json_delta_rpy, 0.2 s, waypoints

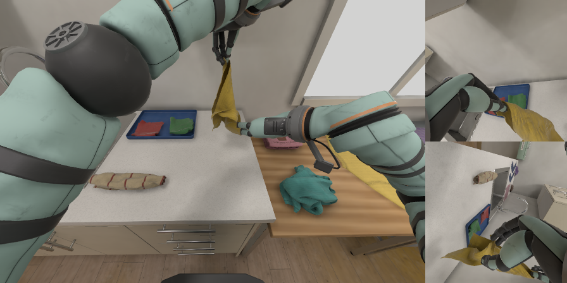R 450 -109 1135, 82 0 -58, 0 100 0, 30, tips 12 18 105, 18 61 105, 3 61 105. L 593 -34 1263, 21 0 -98, -68 -72 -14, 0, tips 15 -36 106, 14 -45 106, 3 -36 104. Base. Head 0 35. Camera 153 -2 1364, 73 0 -68, 0 -100 0

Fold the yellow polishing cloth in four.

{"right": {"position": {"x": 0.0, "y": 0.2, "z": 0.0}, "grip": 0.38, "thumb": {"thumb_x": 0.1, "thumb_y": -0.2, "thumb_z": 0.0}, "index": {"index_x": 0.2, "index_y": 0.3, "index_z": 0.0}, "middle": {"middle_x": 0.2, "middle_y": 0.3, "middle_z": 0.0}}, "left": {"position": {"x": 0.0, "y": -0.1, "z": 0.0}, "thumb": {"thumb_x": -1.4, "thumb_y": -19.4, "thumb_z": -7.0}, "index": {"index_x": 3.3, "index_y": 13.4, "index_z": -4.8}, "middle": {"middle_x": 0.4, "middle_y": 1.8, "middle_z": -1.1}}, "base": {"forward": 0.0, "left": -0.2, "turn_left": 0.0}}
